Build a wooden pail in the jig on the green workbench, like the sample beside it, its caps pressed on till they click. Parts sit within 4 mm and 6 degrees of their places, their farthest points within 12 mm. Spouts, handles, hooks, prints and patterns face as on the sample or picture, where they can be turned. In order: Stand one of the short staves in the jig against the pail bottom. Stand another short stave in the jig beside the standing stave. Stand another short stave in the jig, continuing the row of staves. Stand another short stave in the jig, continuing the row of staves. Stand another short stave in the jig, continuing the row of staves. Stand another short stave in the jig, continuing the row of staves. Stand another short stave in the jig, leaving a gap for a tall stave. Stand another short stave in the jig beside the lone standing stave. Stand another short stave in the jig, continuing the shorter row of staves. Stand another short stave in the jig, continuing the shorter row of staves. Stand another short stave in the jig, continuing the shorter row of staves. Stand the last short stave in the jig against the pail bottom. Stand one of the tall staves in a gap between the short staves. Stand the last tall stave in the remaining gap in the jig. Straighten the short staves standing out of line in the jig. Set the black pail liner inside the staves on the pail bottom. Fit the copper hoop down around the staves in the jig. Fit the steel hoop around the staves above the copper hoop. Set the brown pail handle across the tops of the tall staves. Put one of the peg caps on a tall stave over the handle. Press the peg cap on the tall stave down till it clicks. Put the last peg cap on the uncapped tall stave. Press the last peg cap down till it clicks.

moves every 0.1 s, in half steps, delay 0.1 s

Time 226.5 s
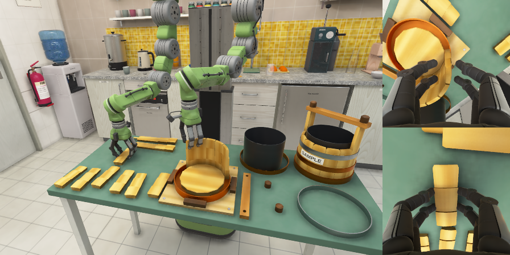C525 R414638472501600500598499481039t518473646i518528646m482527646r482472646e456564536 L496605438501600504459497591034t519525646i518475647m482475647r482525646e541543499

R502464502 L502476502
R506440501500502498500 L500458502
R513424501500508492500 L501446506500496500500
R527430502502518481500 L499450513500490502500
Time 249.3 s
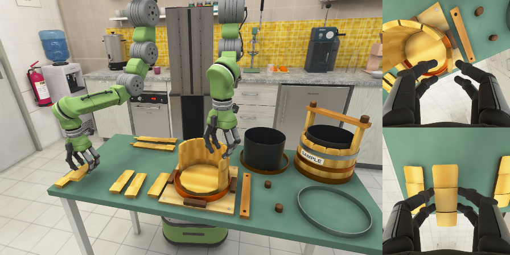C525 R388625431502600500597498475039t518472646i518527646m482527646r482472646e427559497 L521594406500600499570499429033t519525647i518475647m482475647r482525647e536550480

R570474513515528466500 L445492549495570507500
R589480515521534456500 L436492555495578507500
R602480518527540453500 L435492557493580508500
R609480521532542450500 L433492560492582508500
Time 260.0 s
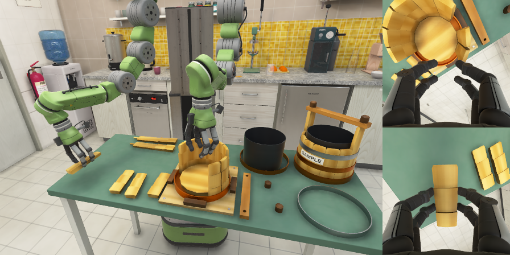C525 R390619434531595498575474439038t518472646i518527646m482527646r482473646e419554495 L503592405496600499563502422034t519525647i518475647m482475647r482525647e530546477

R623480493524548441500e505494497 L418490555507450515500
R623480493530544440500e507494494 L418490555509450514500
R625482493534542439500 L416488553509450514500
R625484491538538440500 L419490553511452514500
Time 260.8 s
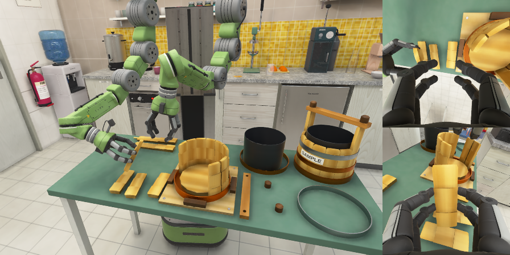C525 R441611430589546494502482402038t518472646i518527646m482527646r482473646e425553494 L468588426477597501596522481034t519525647i518475647m482475647r482525647e522552486

R557492498523510472500 L479496515503488505500
R534494499513506483500 L492496508503494503500
R516496500 L499498504
hold
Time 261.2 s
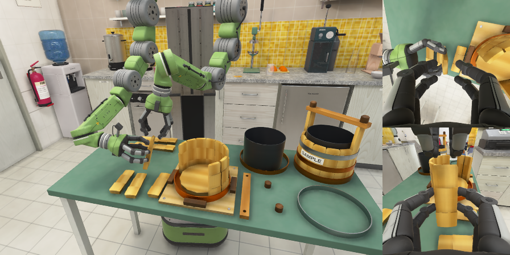C525 R454609429596527493493499400038t518472646i518527646m482527646r482473646e426553492 L462587429474597502596526493034t519525647i518475647m482475647r482525647e521553487

L502498502500500500500
R502498502500500500500
hold
hold
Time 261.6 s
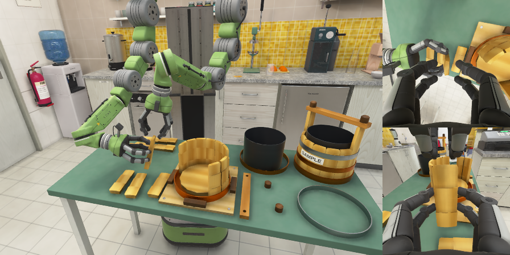C525 R455609429596526493493500400038t518472646i518527646m482527646r482473646e427553492 L462587429474597502596526494034t519525647i518475647m482475647r482525647e521553487

L498520500498502500500t500495500i500505500m500506500r500494500
L495540497497502503500
L496540499t500495500i500505500r500494500
L498524500t500495500i500505500m500506500r500494500
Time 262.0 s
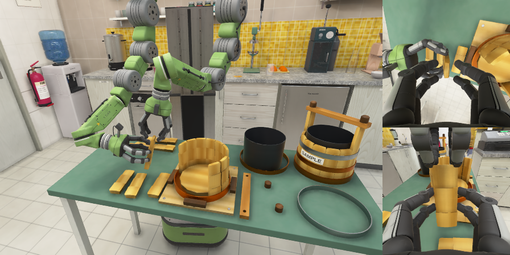C525 R455609429596526493493500400038t518472646i518527646m482527646r482473646e427553491 L461592429474596501596526492027t519522647i518478647m482478647r482522647e521554488

L498510502t500495500i500505500m500506500r500494500
Lt500495500i500505500m500506500r500494500
Lt500495500i500505500m500506500r500493500
Lt500495500i500505500m500506500r500494500
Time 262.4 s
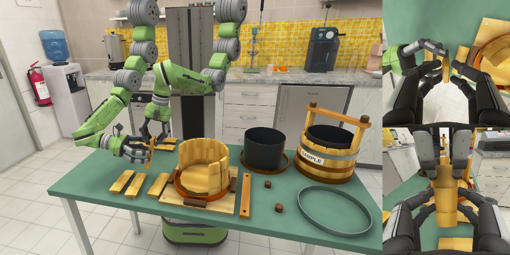C525 R455609429596526493493500400038t518472646i518527646m482527646r482473646e427553492 L461595428473596501596527492016t519516647i518484647m482485647r482515647e522555488

Lt500495500i500505500m500506500r500493499
Lt500499500i500505500m500501499r500499499
Lt500498499i500504499m500505498r500494498
Lt500494497i500508496m500510495r500489495
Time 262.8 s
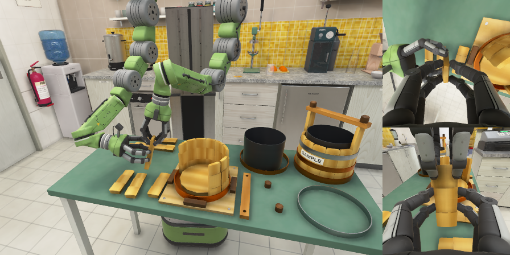C525 R455609429596526493493500400038t518472646i518527646m482527646r482473646e426553491 L461595428473596501596527492009t519513647i518488647m482487648r482513648e522555488

Lt500490496i500512494m500515494r500484493
Lt500490496i500513494m500515494r500484493
Lm500515494
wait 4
L505496503
hold
hold
L502498502
hold
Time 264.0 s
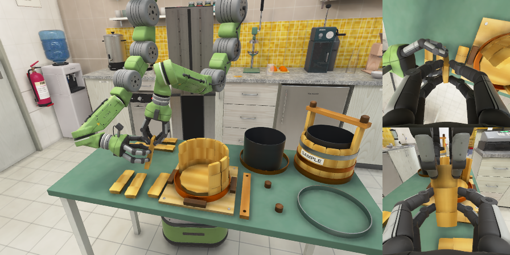C525 R455609429596526493493500400038t518472646i518527646m482527646r482473646e427553492 L461595428473596501596527492007t519511646i518488646m482488647r482511647e522555488

Rt500504499i500494499m500494499r500507499
Rt500499500i500499500m500499500r500501500
Ri500501500m500501500r500499500
Rt500498500i500502500m500502500r500498500
Rt500498500i500502500m500502500r500498500
Rt500497500i500503500m500503500r500498500
Rt500498500r500498500
Rm500503500r500498500
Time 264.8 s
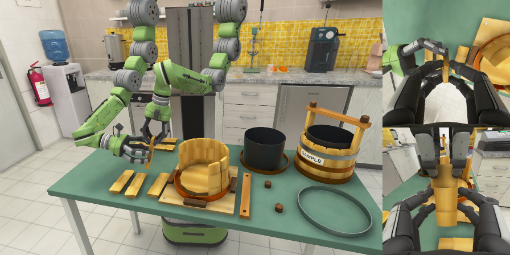C525 R455609429596526493493500400044t518469646i518530646m482530647r482470647e427553492 L461595428473596501596527492007t519511646i518488646m482488647r482511647e522555488

R489494505i500502500 L511498502
R468488505 L527498500
R456486504495498505500r500499500 L536498494502492498500
R455488502487496513500 L537500482505480497500
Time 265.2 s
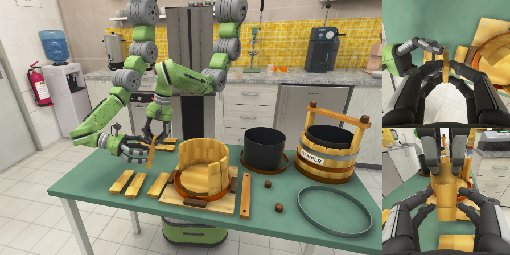C525 R451608429596526493493500400048t518468646i518532646m482532647r482468647e425552491 L463595428473596501596527492007t519511646i518488646m482489647r482511647e523555489

R467496497475490528500 L536498469509464494500
R484504493462482541500 L541500456512450491500
R497510488454474551500 L546500449514440489500
R501512487453468555500 L551500444513432487500
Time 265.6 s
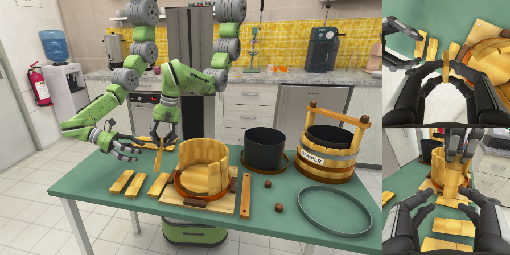C525 R444608428590542494502482402048t518468646i518532646m482533647r482468647e425552493 L471595422477597501596523517007t519511646i518488646m482489647r482511647e524554485

R501512487455462555500 L553498441512430487500
R499512486457458555500 L552498439510428488500
R499514486461454556500 L550498440510428488500
R501514487467450556500 L551500442507428486500
